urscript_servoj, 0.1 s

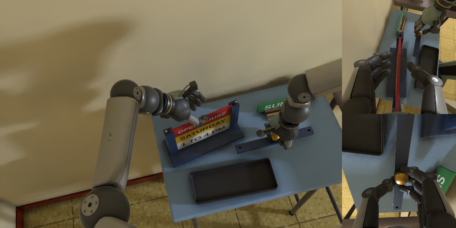R joints 78 50 -118 106 -52 -22 152, 436 -279 73, 8 -1 -100, 98 -19 8, 12, tips 0 -11 142, 23 13 145, 0 18 147, -23 5 142. L joints 70 12 -74 57 -69 12 119, 601 -82 234, -12 -64 -76, -98 19 0, 35, tips 0 27 145, 23 -25 146, 0 -25 146, -23 -25 147. Torso joints 896. Camera 166 174 1187, 44 -16 -88, -53 -84 -11
servoj([1.3554, 0.8792, -2.0679, 1.8549, -0.9114, -0.3800, 2.6599]) # right
rq_move(231) # right
set_thumb([0.000, -0.011, 0.142]) # right
set_index([0.023, 0.013, 0.145]) # right
set_middle([0.000, 0.018, 0.147]) # right
set_ring([-0.023, 0.005, 0.142]) # right
servoj([1.2167, 0.2021, -1.2844, 0.9878, -1.1956, 0.2146, 2.0736]) # left
rq_move(185) # left
set_thumb([0.000, 0.027, 0.145]) # left
set_index([0.023, -0.025, 0.146]) # left
set_middle([0.000, -0.025, 0.146]) # left
set_ring([-0.023, -0.025, 0.147]) # left
set_torso([0.896])

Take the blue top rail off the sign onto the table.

servoj([1.2863, 0.8493, -2.0754, 1.7759, -0.8347, -0.3916, 2.6035]) # right
rq_move(255) # right
set_thumb([0.000, 0.007, 0.133]) # right
set_index([0.023, 0.004, 0.142]) # right
set_middle([0.000, 0.003, 0.141]) # right
servoj([1.2161, 0.2029, -1.2868, 0.9898, -1.1909, 0.2095, 2.0699]) # left
set_thumb([0.000, 0.027, 0.144]) # left
set_ring([-0.023, -0.026, 0.147]) # left
